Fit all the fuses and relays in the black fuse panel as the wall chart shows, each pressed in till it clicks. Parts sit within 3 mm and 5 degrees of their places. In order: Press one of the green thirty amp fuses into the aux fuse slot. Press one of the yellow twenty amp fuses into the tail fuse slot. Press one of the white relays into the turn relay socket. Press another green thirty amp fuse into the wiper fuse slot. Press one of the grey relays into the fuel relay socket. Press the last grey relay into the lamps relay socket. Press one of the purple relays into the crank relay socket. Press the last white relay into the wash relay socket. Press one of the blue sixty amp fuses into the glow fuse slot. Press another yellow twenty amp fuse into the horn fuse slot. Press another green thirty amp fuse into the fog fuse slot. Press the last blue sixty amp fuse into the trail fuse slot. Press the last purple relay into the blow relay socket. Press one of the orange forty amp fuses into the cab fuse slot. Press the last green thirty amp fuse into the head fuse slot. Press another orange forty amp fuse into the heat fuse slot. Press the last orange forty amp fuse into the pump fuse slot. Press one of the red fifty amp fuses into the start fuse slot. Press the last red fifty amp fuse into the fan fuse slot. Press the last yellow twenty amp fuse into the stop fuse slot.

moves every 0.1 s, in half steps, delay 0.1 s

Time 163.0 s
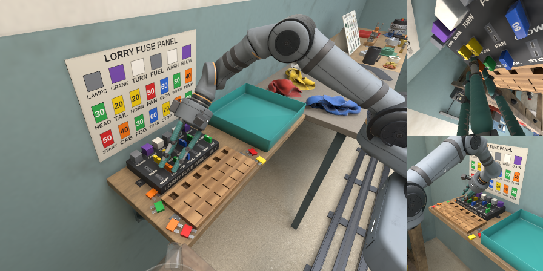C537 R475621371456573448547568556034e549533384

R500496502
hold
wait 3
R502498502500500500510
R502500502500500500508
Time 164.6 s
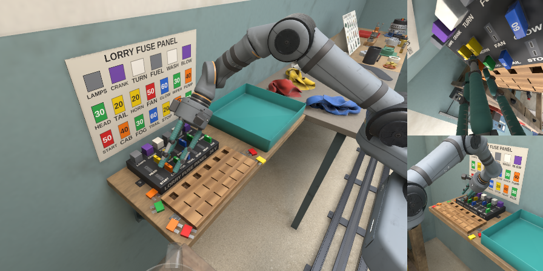C537 R476619372456574448547568556042e550531384

R499482492511488505460
R498492484521476509463
R497498478530464514500
R496498474534456515500
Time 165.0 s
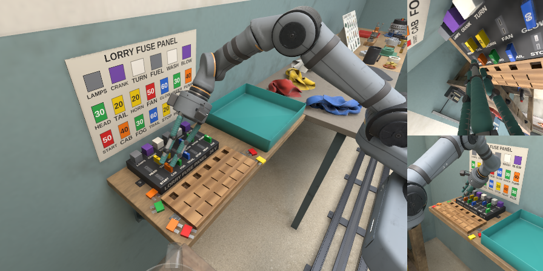C537 R475616370459577451539564566020e550528381

R496498472538450515500
R498500472538448513500
R498500472538446511500
R496500474536444509500
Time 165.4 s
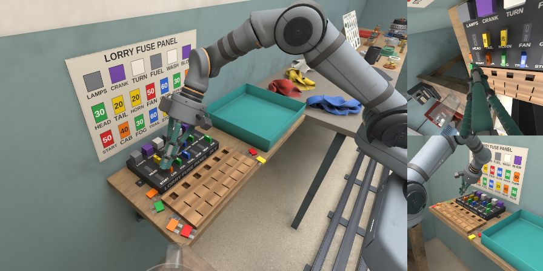C537 R475615364466585460504544590002e547525373

R494500475534444509500
R496500472531444508500
R498498472531442506500
R498500474531440502500
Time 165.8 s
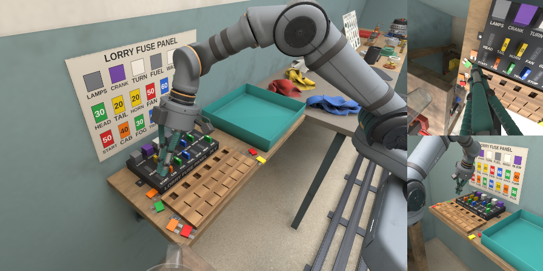C537 R474615358475592470463519591001e544524365

R496502472528440500500
R496502472526440498500
R496500472526440498500
R496502474524438497500
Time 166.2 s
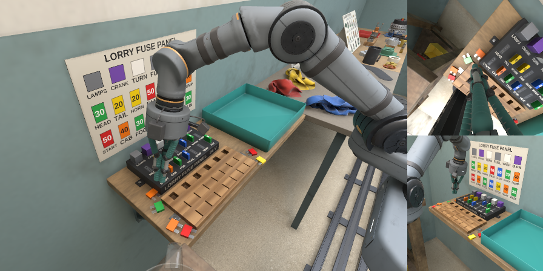C537 R473615352487598484422500563001e537524354

R498510474521438493500
R496526474519442491500
R496542474517446492500
R497554480513460494500
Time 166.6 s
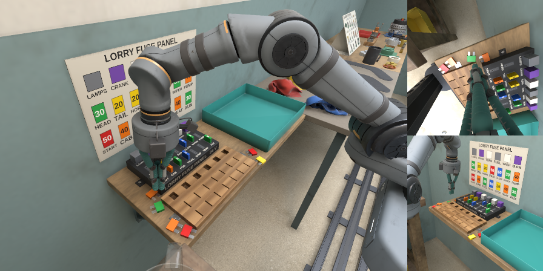C537 R472618347496600494404498527001e531527347

R498558488508476497500
R499544494502488500500
R500526500500496500500
R500512500
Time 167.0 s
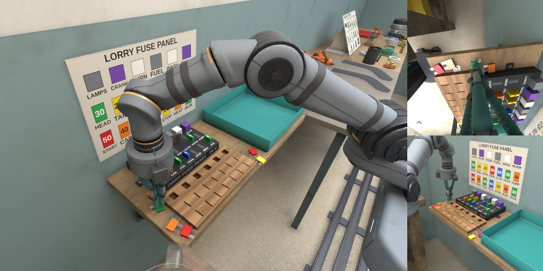C537 R472629344500600500400500505001e526534342

hold
hold
R500500502
hold
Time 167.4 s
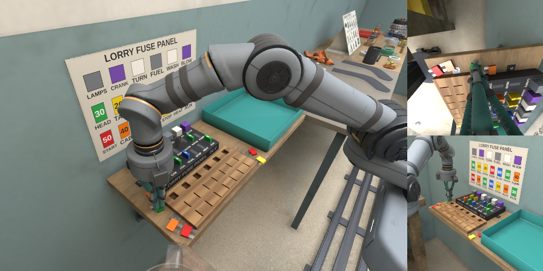C537 R472630344500600500400500505001e526535342

hold
R500506498
R500512498
R500512498
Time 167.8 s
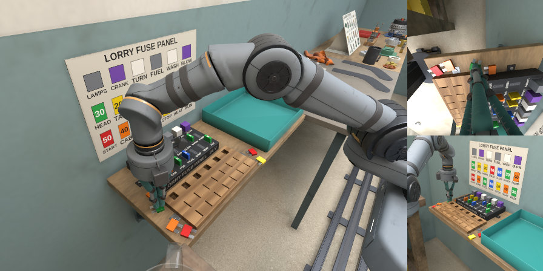C537 R472631344500600500400500505001e526535342

R500508500502504500500
R500508498502522500500
R500508498500542500500
R499508496498560500500
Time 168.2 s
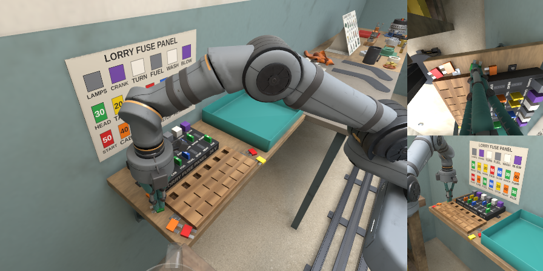C537 R471632344500600501401500512001e526535342

R499508496500574498500
R499508496500578498500e500510500
R499508496500578500500
R501508496500580500500
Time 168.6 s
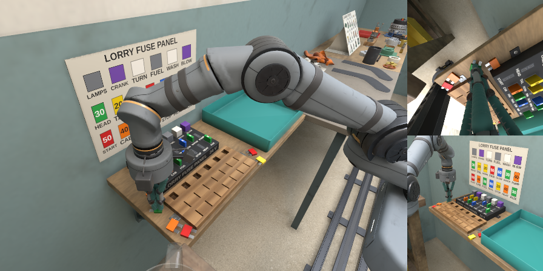C537 R471632343500600500423500564001e526536342

R501508494500580500500
R499508494500580498500
R499508494500578498500
R499508494500578500500
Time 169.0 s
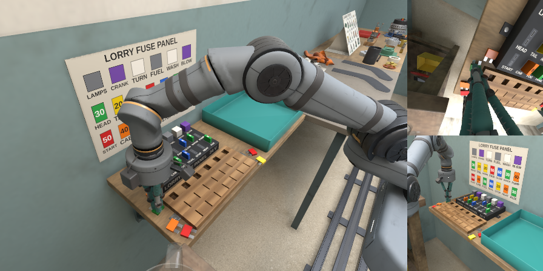C537 R471632342500600500471500596001e525536341

R501508496500580500500
R501508496498580500500
R499508496500578500500
R499508494500568500500
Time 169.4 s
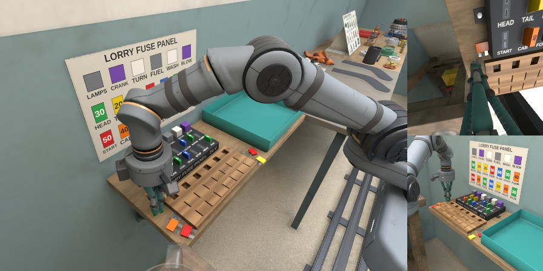C537 R471632341499600500522500598001e525535341

R501508494500554500500
R501508496500532500500
hold
hold
